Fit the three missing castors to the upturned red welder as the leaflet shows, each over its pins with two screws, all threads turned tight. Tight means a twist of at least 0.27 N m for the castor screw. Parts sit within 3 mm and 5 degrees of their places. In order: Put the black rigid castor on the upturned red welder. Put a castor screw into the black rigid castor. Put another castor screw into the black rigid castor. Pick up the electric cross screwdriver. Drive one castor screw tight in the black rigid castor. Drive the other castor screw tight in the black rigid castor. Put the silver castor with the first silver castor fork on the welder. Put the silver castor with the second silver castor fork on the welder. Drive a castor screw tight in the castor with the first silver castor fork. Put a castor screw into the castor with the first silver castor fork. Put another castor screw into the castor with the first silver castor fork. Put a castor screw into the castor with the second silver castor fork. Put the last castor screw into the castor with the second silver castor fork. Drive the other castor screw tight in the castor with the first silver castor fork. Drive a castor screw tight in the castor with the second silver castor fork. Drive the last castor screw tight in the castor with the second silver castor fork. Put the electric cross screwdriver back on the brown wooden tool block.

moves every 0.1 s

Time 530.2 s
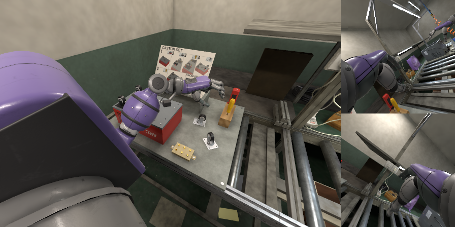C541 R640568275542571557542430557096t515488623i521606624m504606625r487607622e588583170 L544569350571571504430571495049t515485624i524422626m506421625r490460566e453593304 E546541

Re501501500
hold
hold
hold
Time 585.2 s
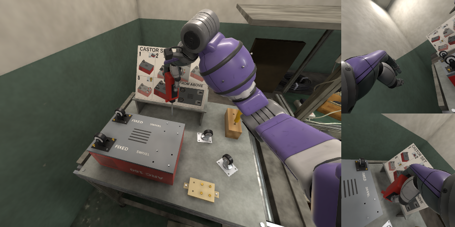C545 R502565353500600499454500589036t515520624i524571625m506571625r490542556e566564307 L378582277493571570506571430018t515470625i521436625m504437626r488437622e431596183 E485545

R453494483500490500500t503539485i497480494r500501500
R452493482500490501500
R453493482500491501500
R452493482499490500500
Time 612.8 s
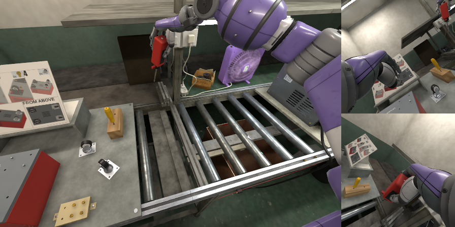C545 R493542379471594520423465554035t519520624i524571626m506570625r490544556e580524311 L377582277493571570506571430018t515470625i521436625m504437626r488437622e430596183 E485545

hold
hold
hold
hold
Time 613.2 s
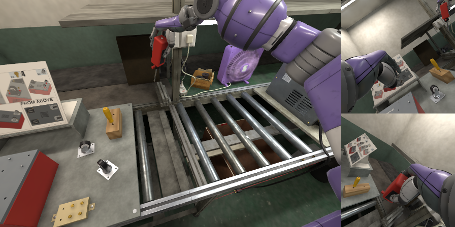C545 R493542379472594520423465554035t519520624i524571626m506570625r490544556e580524311 L378582277494571570506571430018t515470625i521436625m504437626r488437622e431596183 E485545

Rt502540485i498478493
hold
hold
hold
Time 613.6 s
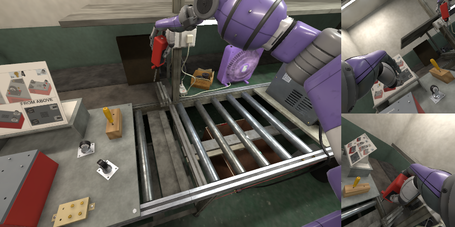C545 R493542379472594520423465554035t519520625i524571626m506570625r490544556e580524311 L377582277494571570506571430018t515470625i521436625m504437626r488437622e431596183 E485545

E505500
E524499
E555498
E589497
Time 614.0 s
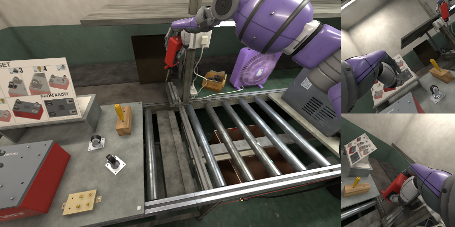C544 R513542379475594524431465564035t519520625i524571626m506570625r490544556e591524300 L385582293503571571497571429018t515470625i521436625m504437626r488437622e425596193 E492545

E617497
E632497
E630497
E613497
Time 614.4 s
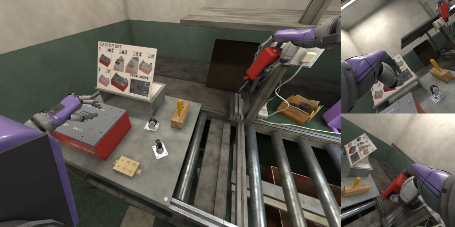C544 R591542351491594534475465590035t519520625i524571626m506570625r490544556e615525242 L437582345540571559460571442018t515470625i521436625m504437626r488437622e419596238 E524544

E585497
hold
hold
hold
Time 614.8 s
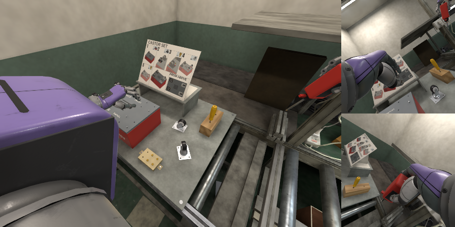C543 R617543327498594535496465594035t519520625i524571626m506570625r490544556e616525217 L465583356552571548448571452018t515470625i521436625m504437626r488437622e424596257 E537544

hold
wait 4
Lt500506501i501492502m500496500r500501499
Lt500520502i502479503m501484502r501514489
Lt500534500i502467500m502472502r502523471
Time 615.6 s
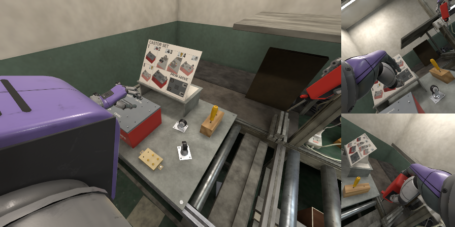C543 R617543327499594535496465594035t519520625i524571626m506570625r490544556e616525216 L466583356552571548448571452033t515477626i522427628m504431626r488442619e424596257 E537544

Rt501540485 Lt500534498i502468497m502467500r502519457
Lt500523496i501479496m502473497r501507461
Lr500499476
Lr500499490
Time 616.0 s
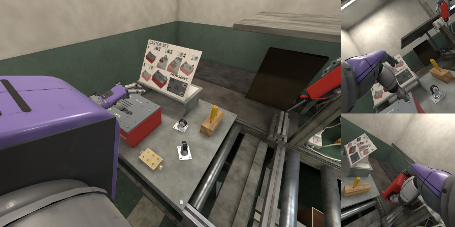C543 R617543327499594535496465594035t518520625i524571626m506570626r490544556e616525216 L466583356552571548448571452096t515510623i523395625m506395625r490460570e424596257 E537544

Lt500502500r500500496
hold
hold
hold
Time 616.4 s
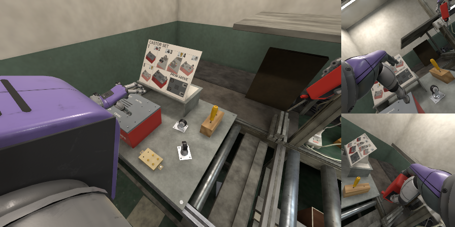C543 R617543327499594535496465594035t518520625i524571626m506570626r490544556e616525216 L466583356552571548448571452096t515513623i523396625m506393625r490460566e424596257 E537544

hold
L508505496500501503500t500496501i500504500m500505500
L517511491501503507500t500491502i500510501m500511501
L525516487501505511500t500488501i500510500m500513500
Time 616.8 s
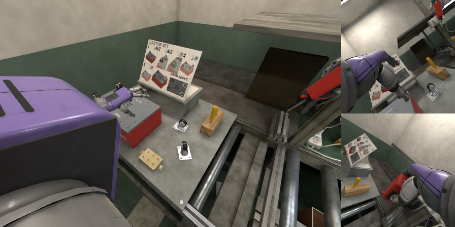C543 R617543327499594535496465594035t518520625i524571626m506570626r490544556e616525216 L471586354548574547442567454088t515506624i523404627m506401625r490460566e424597256 E537544

L530519485501506513500t500487500i501507499m500513500
L533522484501506514500t500490500i501507499m500512500
L535523482501506515500t500489500i500511500m500512501
L537523481502507516500t500489500i500511500m500506500e508505499
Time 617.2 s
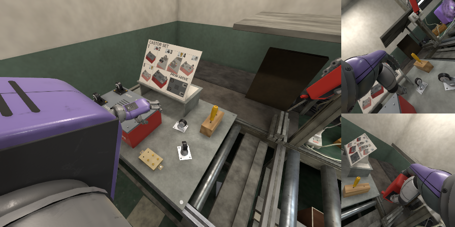C543 R617543327499594535496465594035t518520625i524571626m506570626r490544556e616525216 L485596346534582545424553462060t515491625i524416626m506417626r490460566e424597254 E537544

L538524481502507516500t500496500i500504500m500505500
L537524482501507515500t500497500i500504500m500503500
L536524482501507515500t500500499i500501500m500501500
L536524482502507515500t500494499i500504499m500502499r500500498e521509505
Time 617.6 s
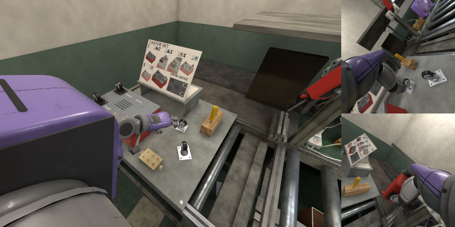C543 R617543327499594535496465594035t518520625i524571626m506570626r490544556e616525216 L501607338519588544410534472052t515487624i524420626m506420625r490460566e430600255 E537544

L536523482501506515500t500501500i500501500m500501500r500501500
L538524481501506516500t500496500i500502500m500503500r500500499
L537524481501507516500t500500501i500499500m500500501r500500501
L534524483501507514500
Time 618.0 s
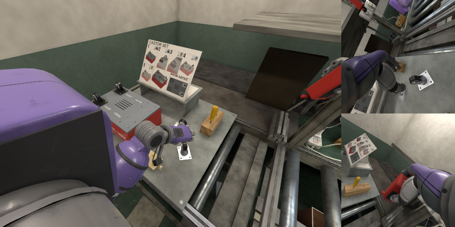C543 R617543327499594535496465594035t518520625i524571626m506570626r490544556e616525216 L516618330502589545402512481048t515484624i524422625m506422626r490460565e441604258 E537544

L530524487501506512500t500501500i500499500m500499500e516503512
L521526494501504509500e508501512
L510526503501502505500
L503523507500501502500
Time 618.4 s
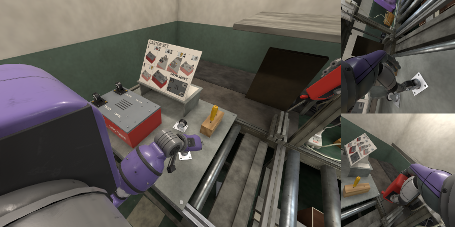C543 R617543327499594535496465594035t518520625i524571626m506570626r490544556e616525216 L524629329494588547401500486049t515485624i524421625m506421625r490460566e447605262 E537544

L500515507
L499508504
L499503502
Rt503540485i497478493
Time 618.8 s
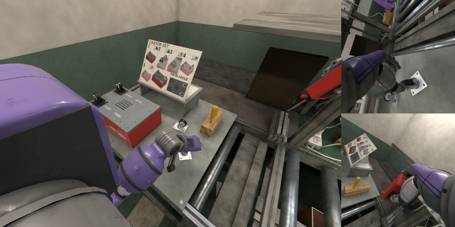C543 R617543327499594535496465594035t518520625i524571626m506570626r490544556e616525216 L524633331494588546401500486049t515485624i524421625m506421625r490460566e446605263 E537544

hold
hold
hold
hold
L498508504
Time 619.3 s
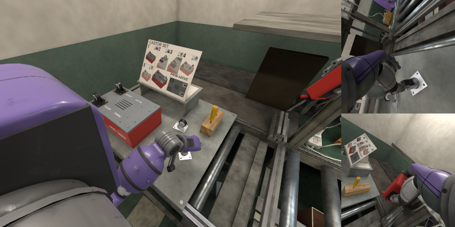C543 R617543327499594535496465594035t518520625i523571626m506570626r490544556e616525216 L524633331494588546401500486049t515485624i524421625m506421625r490460566e446605263 E537544

L497516509500501501500
L497523513
L497526515500501500500
L497524513
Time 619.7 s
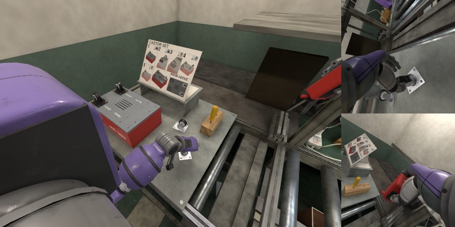C543 R617543327499594535496465594035t518520625i523571626m506570626r490544556e616525216 L523642336494588546401499487049t515485624i524421625m506421625r490460566e445604266 E537544

L497521511
L498516508
L499512506
L500506503
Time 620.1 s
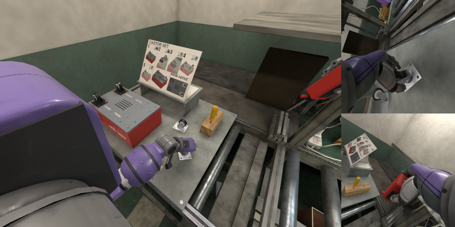C543 R617543327499594535496465594035t518520625i523571626m506570626r490544556e616525216 L522650340494588546401500488049t515485624i524421625m506421625r490460566e445604268 E537544

L500502501
hold
hold
Lt500495500i500505500m500505500
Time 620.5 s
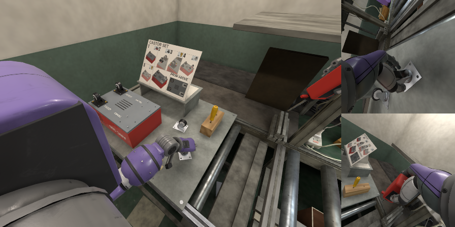C543 R617543327499594535496465594035t518520625i523571626m506570626r490544556e616525216 L522650340494588546401500488049t515485624i524421625m506421625r490460566e445604268 E537544

hold
Lt500495500i500505500m500505500
Lt500496500i500505500m500505500
Lt500496500i500505500m500505500
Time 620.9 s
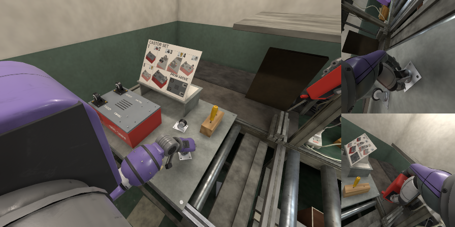C543 R617543327499594535496465594035t518520625i523571626m506570626r490544556e616525216 L522650340494588546401500488037t515480624i524428625m506428625r490460566e445604268 E537544

Lt500496500i500505500m500505500
Lt500496500i500505500m500505500
Lt500496500i500505500m500505500
Lt499500500i500501500m500501500
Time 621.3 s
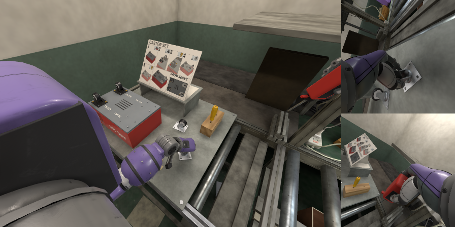C543 R617543327499594535496465594035t518520625i523571626m506570626r490544556e616525216 L522650340494588546401500488029t515476625i524433626m506433626r490460566e445604268 E537544

Lt501486496i499507498m500507497r500500499
Lt503471490i498513496m499513494r500500497
Lt504462484i497519493m499518491
Lr500500497
Lt503466487i498518494m500518493r500500497
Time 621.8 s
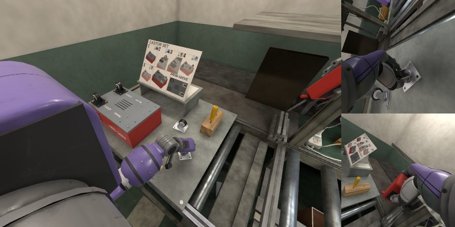C543 R617543327499594535496465594035t518520625i523571626m506570626r490544556e616525216 L522650340494588546401500488025t515473624i523434625m506434625r490460563e445604268 E537544

Lt502474491i499514496m500514495
Lr500500497
hold
L500494500r500499497
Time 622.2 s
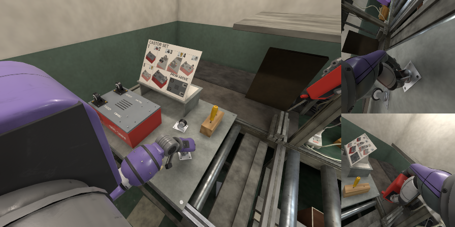C543 R617543327499594535496465594035t518520625i523571626m506570626r490544556e616525216 L522650340494588546401500488025t515474624i524434625m507434625r490460559e445604268 E537544

L500483500
L498470502t503472490i498515495m499515494r500499498e499499502
L495460505500498500500t503468488i498517495m499517493r500499498
L489459512500494500500t504465486i498519494m499518492r500499499
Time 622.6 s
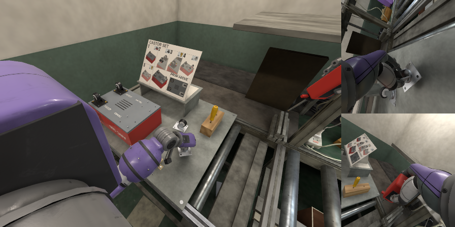C543 R617543327499594535496465594035t518520625i523571626m506570626r490544556e616525216 L521638341494588546401500487025t516474624i524434625m506434625r490458557e445604270 E537544

L480464521500490500500t504463484i497520493m499519491r500499499
L475466527500487500500
L473467529500486500500
L473468528500486500500
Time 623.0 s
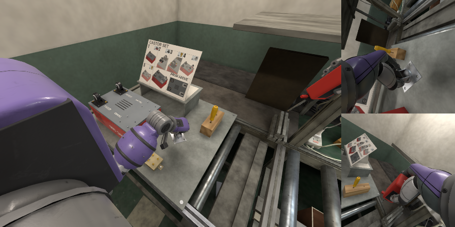C543 R617543327499594535496465594035t518520625i523571626m506570626r490544556e616525216 L511624351486588544405500470025t516474624i523434625m507434625r490457556e444602275 E537544

L472467529501486500500e504496518
L472470530501486500500e505495519
L471473531500486500500e503493522
L469475533500486500500e502491523
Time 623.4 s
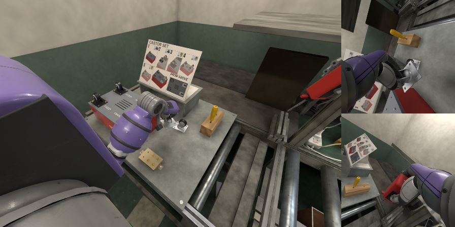C543 R617543327499594535496465594035t518520625i523571626m506570626r490544556e616525216 L497610365477588541413501450025t516474624i523434625m507434625r490457556e446600284 E537544

L468479533500486501500e502490522
L467481534500486501500e501489522
L466484535500486500500e500489522
L467488534500487500500
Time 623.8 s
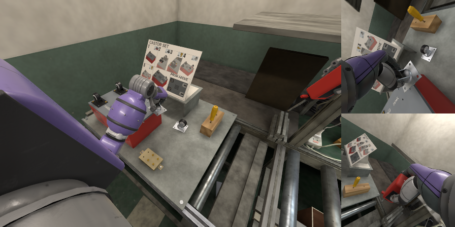C543 R617543327499594535496465594035t518520625i523571626m506570626r490544556e616525216 L483602380469589534426500433025t516474624i523434625m507434625r490457556e446595294 E537544

L468488533501488500500
L473495529501489500500
L480508521501492501500
L488516512501495501500
